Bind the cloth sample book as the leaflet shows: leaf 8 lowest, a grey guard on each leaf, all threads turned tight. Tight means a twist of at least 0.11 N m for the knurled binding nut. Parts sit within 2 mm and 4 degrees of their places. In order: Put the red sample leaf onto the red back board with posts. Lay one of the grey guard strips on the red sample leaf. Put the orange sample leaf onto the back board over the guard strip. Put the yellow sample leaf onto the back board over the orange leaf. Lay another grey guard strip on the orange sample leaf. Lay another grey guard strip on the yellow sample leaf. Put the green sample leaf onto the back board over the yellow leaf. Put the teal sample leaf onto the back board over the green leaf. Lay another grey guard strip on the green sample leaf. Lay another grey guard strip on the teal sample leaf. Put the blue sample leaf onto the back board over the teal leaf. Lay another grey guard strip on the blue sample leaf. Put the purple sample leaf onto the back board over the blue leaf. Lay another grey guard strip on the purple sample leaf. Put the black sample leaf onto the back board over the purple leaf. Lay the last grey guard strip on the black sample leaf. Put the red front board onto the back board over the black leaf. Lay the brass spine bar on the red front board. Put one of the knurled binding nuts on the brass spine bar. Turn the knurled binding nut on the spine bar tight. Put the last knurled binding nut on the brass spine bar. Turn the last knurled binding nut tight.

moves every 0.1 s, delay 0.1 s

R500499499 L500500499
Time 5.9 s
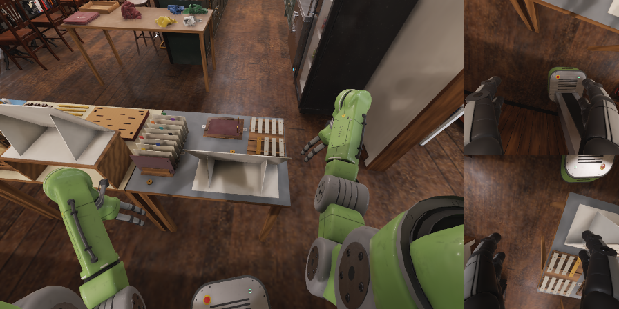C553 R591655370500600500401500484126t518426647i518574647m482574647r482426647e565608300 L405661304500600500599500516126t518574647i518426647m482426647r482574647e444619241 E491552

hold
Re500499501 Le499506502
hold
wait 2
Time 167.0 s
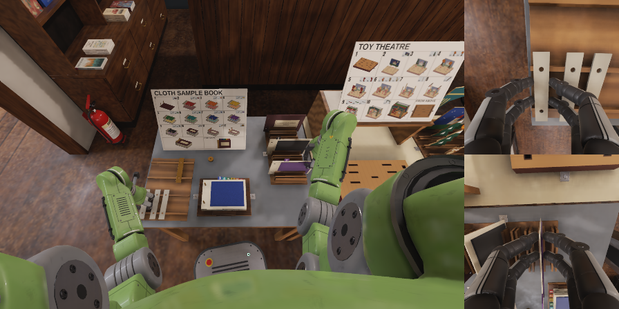C560 R582680345500600500499500400003t519490647i518509647m482509647r482490647e554622273 L404707310500600500600500497022t518518647i518480647m482481647r482519647e443630245 E490560

R499492499t500502499i500496498m500496498r500503499 L501494500t500490495i500515494m500515494r500485494
R499484499t500508496i500489494m500488494r500510495 L505487502t500486494i500520492m500521491r500479491
R499474499t500513494i500483491m500481491r500517491 L516478507r500481492
R496469499500500502500t500514494i500481491m500480490r500519490 L528471512
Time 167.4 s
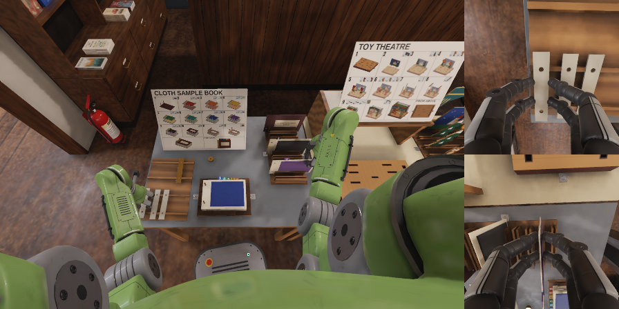C560 R582674344500600500499500400000t519491646i518507646m482507646r482491646e554620273 L407702311500600500600500497019t518516646i518482646m482483646r482517646e444629244 E490560

R483473499500500506500 L538467517
R468482499500500511500t500513494i500482491 L542468518m500519492
R455490500500499514500 L547476514
R448495501500499514500 L551485509500499499500
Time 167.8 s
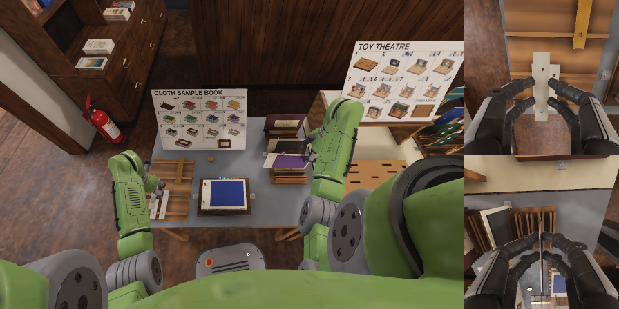C560 R570666345488599500500500400000t519491646i518507646m482507646r482491646e552617273 L424690318499600500600501497019t518516646i518482646m482483646r482517646e446626244 E490560

R445499500499500513500 L555495504
R444501499499500511500 L557500501
R444501499500499510500 L558502499500499499500
R447499502500499509500 L557502499
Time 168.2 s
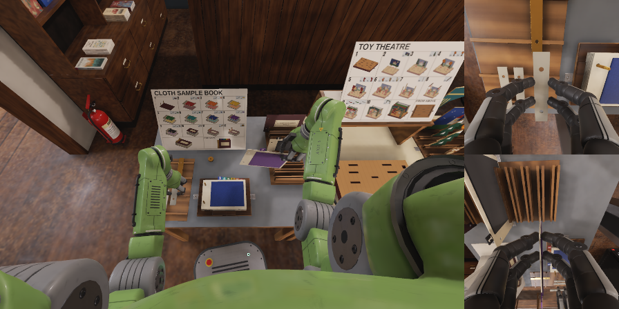C560 R548666345474596500500500400000t519491646i518507646m482507646r482491646e549619271 L447689319499600500600501499019t518516646i518482646m482483646r482517646e448627241 E490560

R459490510500500508500 L554503500
R473481519500500506500 L548505501
R487476522 L536504502
R495479519 L524504502
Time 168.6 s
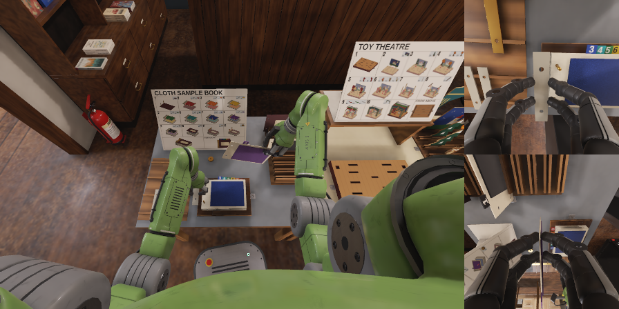C560 R535660352466594499501499400000t519491646i518507646m482507646r482491646e548618277 L466691319499600500600501499019t518516646i518482646m482483646r482517646e450628244 E490560

R499487511 L511502501
R500494503
hold
hold
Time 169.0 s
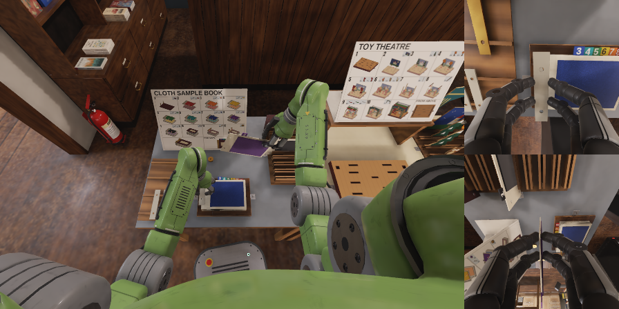C560 R535656354466594499501499400000t519491646i518507646m482507646r482491646e548616280 L469691319500600500600500499019t518516646i518482646m482483646r482517646e450629244 E490560

L501500498
L502501498
L503503497500501499500
L503504496499501499500
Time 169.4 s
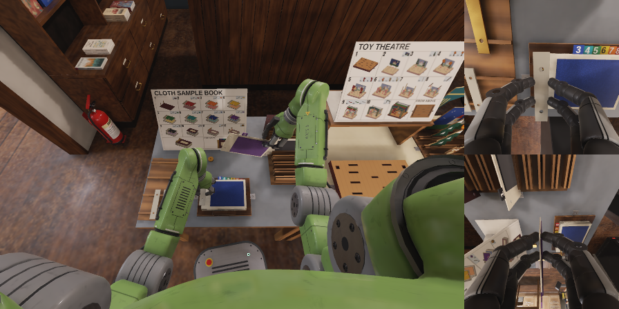C560 R535656354466594499501499400000t519491646i518507646m482507646r482491646e548616280 L470692319500600500600500499019t518516646i518482646m482483646r482517646e450629244 E490560

L502505496499501500500
L501506497
L501507498
L500507498
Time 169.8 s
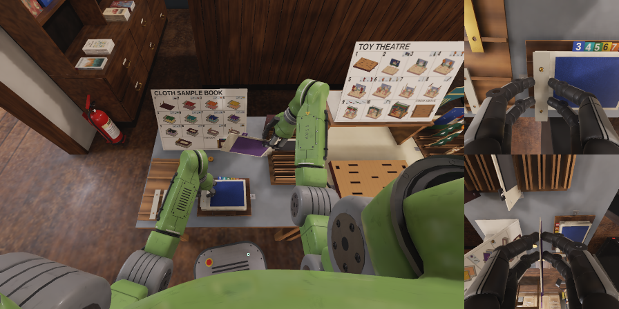C560 R535656354466594499501500400000t519491646i518507646m482507646r482491646e549616280 L470695318500600499600500498019t518516646i518482646m482483646r482517646e450629244 E490560

L500506499
L500505499
hold
hold
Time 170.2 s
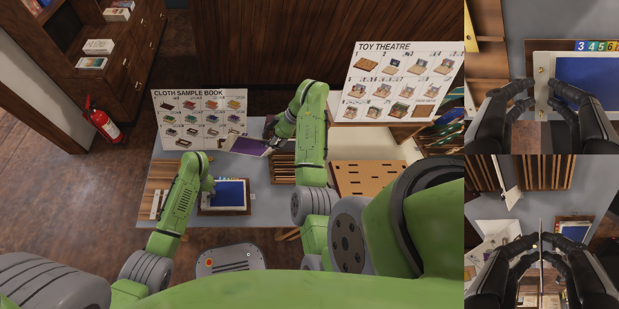C560 R535656354466594499501499400000t519491646i518507646m482507646r482491646e549616280 L470697318500600499600500498019t518516646i518482646m482483646r482517646e450630244 E490560

hold
L499504499
L499507499
L500506499
hold
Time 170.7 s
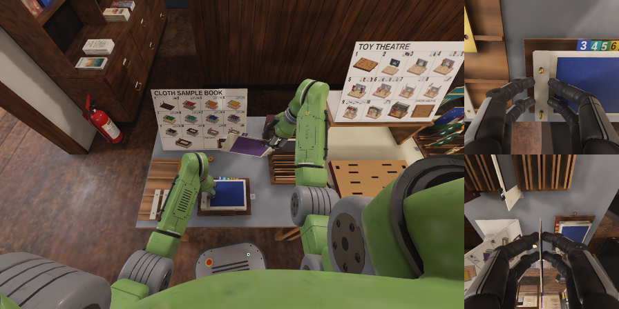C560 R535656354466594499501500400000t519491646i518507646m482507646r482491646e548616280 L470699318500600499600500498019t518516646i518482646m482483646r482517646e450631244 E490560

Rm500482491r500519490
hold
Lt500491497i500514495m500515494r500486495
Lt500497499i500505498m500505498r500495498
L500499499t500501500i500499500m500499500r500501500
Lt500501500i500499500m500499500r500501500
Lt500502500i500499500m500499500r500502500
L499498499t500502500i500498500m500498500r500502500
R499499499 L499496499t500506500i500495500m500494500r500506500
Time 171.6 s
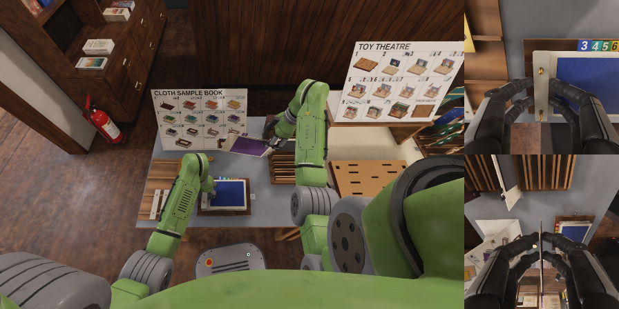C560 R535656354466594499501499400000t519491646i518507646m482507646r482491646e549616280 L470699318500600499600500498024t518519646i518479646m482480647r482520646e450630244 E490560

R498499498 L500490499t500512500i500489500m500489500r500511500
R494499497 L501484500501500500500t500516500i500484500m500485500r500515500
R485498493 L503478501506497501500t500518500i500482500m500482500r500518500
R474498488 L506476502511492502500t500518500i500481500m500481500r500518500
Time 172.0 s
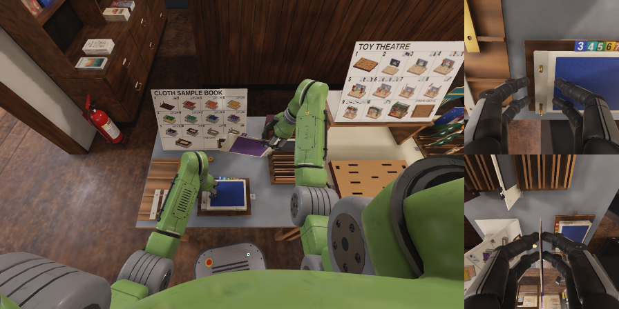C560 R533656354466594499501500400000t519491646i518507646m482507646r482491646e548616279 L471694318500600500600500498050t518533646i518467646m482468647r482532646e450629242 E490560

R466497485 L510478503518487503500t500518500i500481500m500481500r500519500
R464497484e492501487 L512482504524484503500t500517500i500481500m500481500r500519500
R469497487 L514484505527482502500t500515501i500481500m500482500r500519500
R478497490 L515485506528482500500t500516501i500482500m500482500r500518500
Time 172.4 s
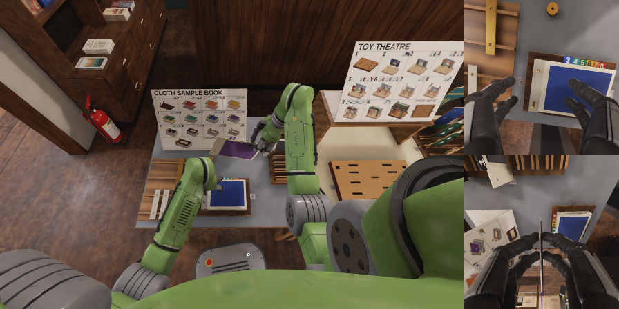C560 R520656349467594499501500400000t519491646i518507646m482507646r482491646e544617275 L475685321494596527598502517096t518556647i518444647m482445647r482555647e446631233 E490560

R488498495 L516485507528484496500t500516499i500482498m500482498r500518498
R496499498500500501500 L515486507528486493500t500517495i500484495m500483495r500517495
L515486507528487491500t500511496i500490496r500511496
L514486507528488489500t500507497
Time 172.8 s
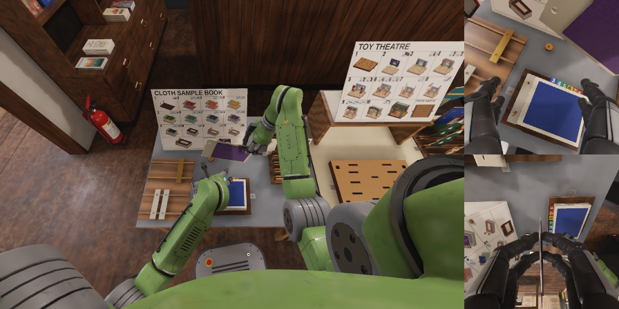C560 R516655347466594499501500400000t519491646i518507646m482507646r482491646e544618274 L481679325489580560592485537126t518577644i518422644m482423645r482577644e440633226 E490560

L514486506528490485500t500504499
L513487506527492482500t500501500
L513488506526493481500
L513488507526493480500t500499500
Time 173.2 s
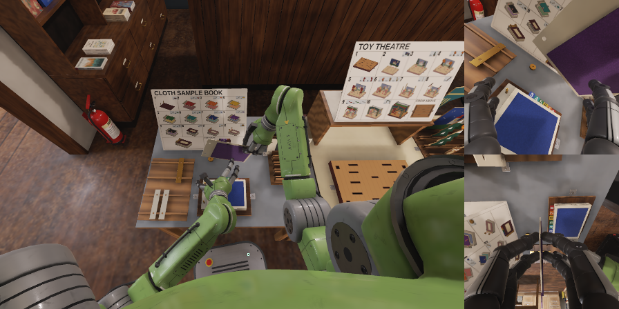C560 R516655347466594499501500400000t519491646i518507646m482507646r482491646e544618274 L487673329493554584579452537126t518582643i518419643m482419642r482581643e434636224 E490560

L513488507525495479500
L512489507524496477500
L512489507523497476500
L512489507522498477500
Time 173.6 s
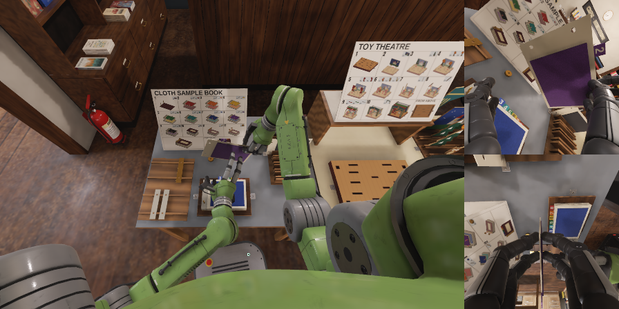C560 R516655347466594499501500400000t519491646i518507646m482507646r482491646e544618274 L492667333498524597557420520126t518581643i518419643m482419642r482581643e434639225 E490560

L510491505518499481500
L507493503514499486500
L503496501508499492500
L501498500
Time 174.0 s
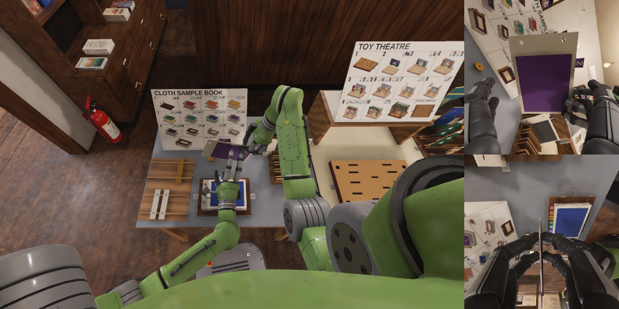C560 R516655347466594499501500400000t519491646i518507646m482507646r482491646e544618274 L496663335499501600535407501126t518581643i518419643m482419642r482581643e437641228 E490560

Ri500481490m500483492
hold
L499499500
L499499505
L500499511500500499500
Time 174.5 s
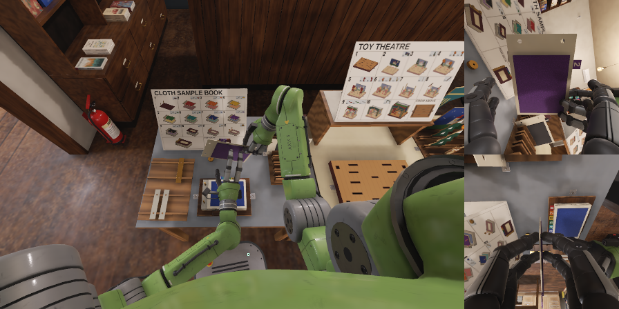C560 R516655347466594499501500400000t519491646i518507646m482507646r482492646e544618274 L496663335499500600534406500126t518581643i518419643m482419642r482581643e437641228 E490560

L500500518500501498500
L500500523
L499500521500501499500
L499499515500500499500
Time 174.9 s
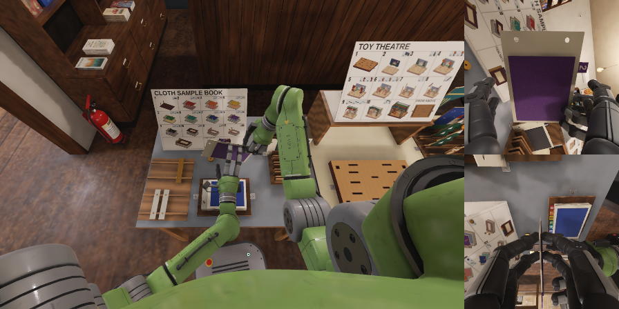C560 R516655347466594499501500400000t519491646i518507646m482507646r482492646e544618274 L496663344500500600533406500126t518581643i518419643m482419642r482581643e442642231 E490560

L499500507500500499500
L500499501
hold
hold
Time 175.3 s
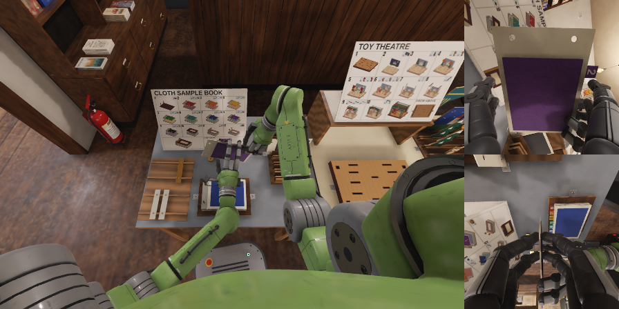C560 R516655347466594499501500400000t519491646i518507646m482507646r482492646e544618274 L496663347500500600532405500126t518581643i518419643m482419642r482581643e443642231 E490560

Lt500497502i500504502m500502502r500497502
Lt500491504i500509504m500507504r500492504
Lt500488504i500512504m500512504r500488504
Lt500497501i500504502m500505502r500496502
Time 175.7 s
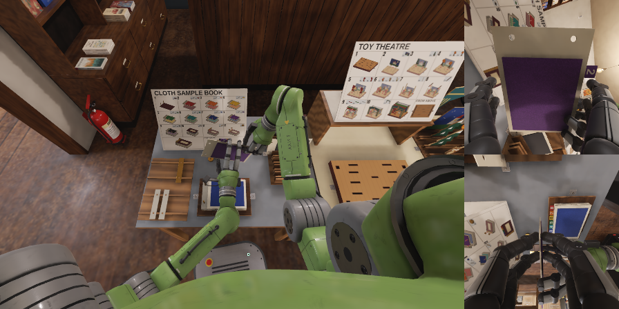C560 R516655347466594499501500400000t519491646i518507646m482507646r482492646e544618274 L496663347500500600532405500126t518575646i518424645m482423645r482576645e443642231 E490560

Lt500491503i500517505m500518505r500483505
Lt500480506i500533507m500533507r500467507
Lt500471505i500545505m500545505r500455505
hold
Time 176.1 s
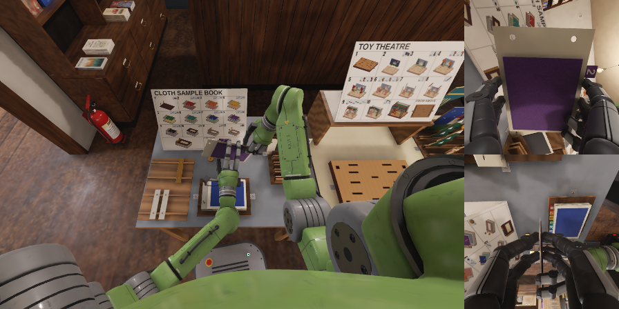C560 R516655347466594499501500400000t519492646i518507646m482507646r482491646e544618274 L496663347500500600532405500125t518571648i518430648m482430647r482571647e443642231 E490560

Li500542504r500456504
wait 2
Rt500507497i500490496m500491497r500510496 Li500543504
Rt500499500i500499500m500499500r500501500 L500498499
R499499499i500501500m500501500r500499500
Rt500499500i500501500m500501500r500499500
R500499499t500498499i500502499m500502499r500498499
R501497499i500502499m500503499r500498499
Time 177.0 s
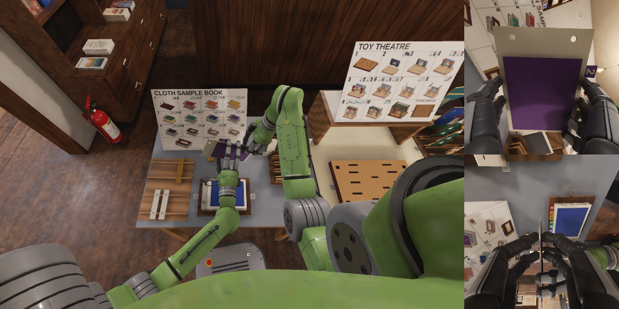C560 R516655347466594499501500400004t519489646i518509647m482509647r482489647e544618274 L496663347500500600532405500124t518570648i518430648m482430647r482570648e443642231 E490560

R504489499t500497500i500503500m500503500r500497500 L500501499
R508482500i500504500m500504500 L499503499
R518481503501500497500 L497506497497499500500
R527487507500500494500 L497508494492499499500
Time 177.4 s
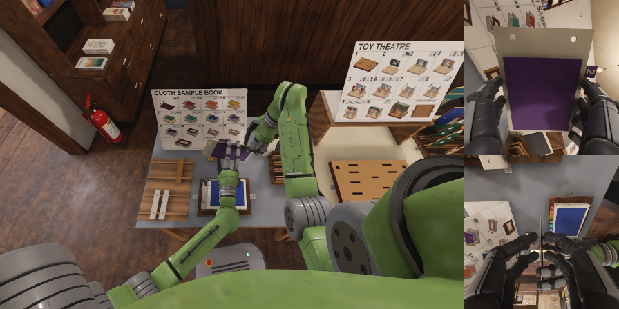C560 R518650348466594500501500400010t519487646i518512646m482512646r482487646e545614275 L496663347500500600532405500124t518570648i518430648m482430648r482570648e443642231 E490560

R536499513500500491500 L497509489483497497500
R541512517500500490500i500501500m500501500 L498510485476496496500
R545519519500500488500 L499510483471495495500
R545520519501500488500 L499510482469495495500
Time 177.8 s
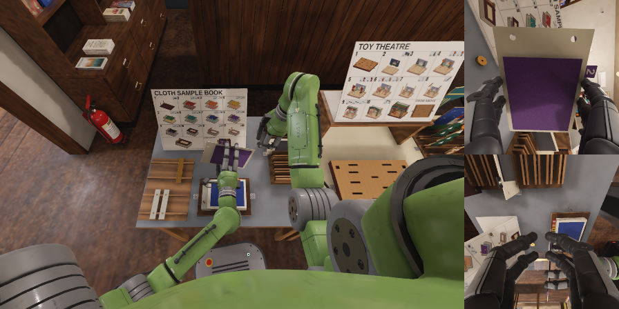C560 R534652353477597499501499400012t519486646i518514646m482514646r482486646e547611281 L494668342496526597527407526124t518570648i518430648m482430648r482570648e441640230 E490560

R545520519501500488500 L500510482469495495500
R545520519501500488500 L499510482469495495500
R545519519501500489500 L498510482469495495500
R546518519501500491500 L498511483469495495500
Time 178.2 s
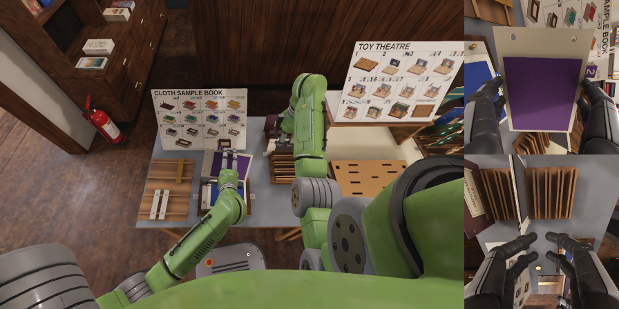C560 R553660361493600499501499400012t519486646i518514646m482514646r482486646e550612288 L494674334493564576518426564124t518570648i518430648m482430648r482570648e444637232 E490560

R547516518501500494500 L498513484470495495500
R547514518 L497515485471495495500
R539511515 L497518486472495496500
R528507511 L496520487474495496500
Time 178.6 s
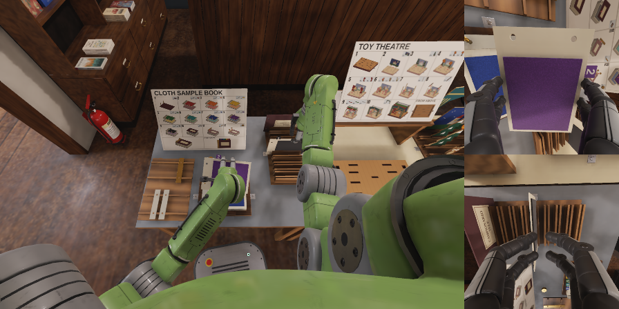C560 R572667369499600499501499400012t519486646i518514646m482514646r482486646e556612295 L493681327495590544510457590124t518570648i518430648m482430648r482570648e451635240 E490560

R515503505 L496521487475495496500
L496521487476495496500
L497516489480496497500
L497511492485497498500
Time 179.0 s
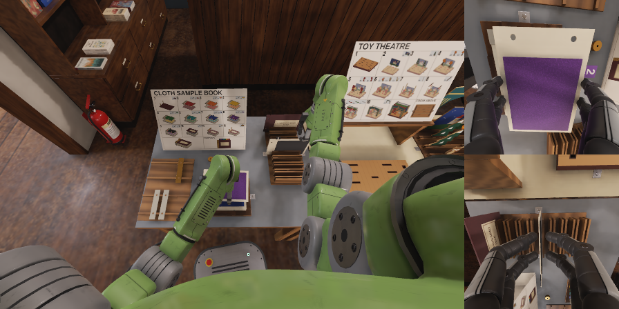C560 R578668371500600500501500400012t519486646i518514646m482514646r482486646e557612297 L492690321498599510502490599124t518570648i518430648m482430648r482570648e455634248 E490560

R499499499 L498506495492499499500
hold
hold
hold
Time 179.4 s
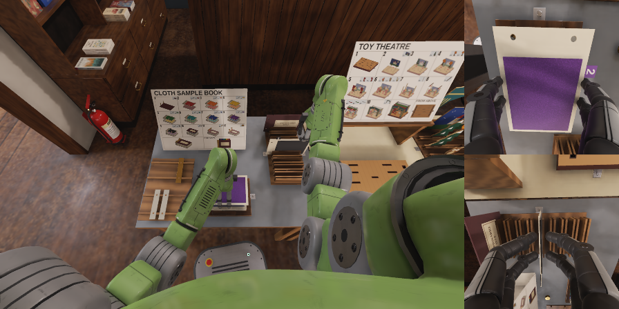C560 R578668371500600500501500400012t519486646i518514646m482514646r482486646e557612297 L492692319500600500501500600124t518570648i518430648m482430648r482570648e456633251 E490560

hold
hold
R498499499
hold
hold
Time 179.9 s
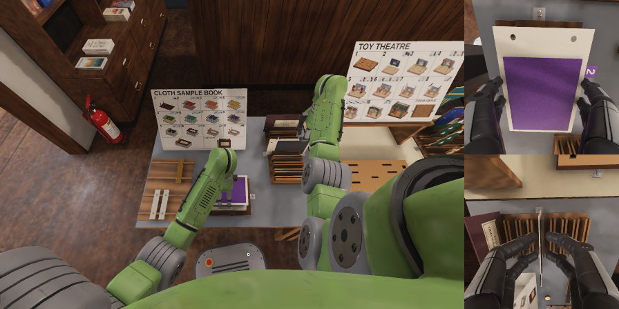C560 R577668371500600500501500400012t519486646i518514646m482514646r482486646e557612297 L492692319500600500501500600124t518570648i518430648m482430648r482570648e456633251 E490560

hold
L498500497
L497501496
L496503495499499499500
L496504495
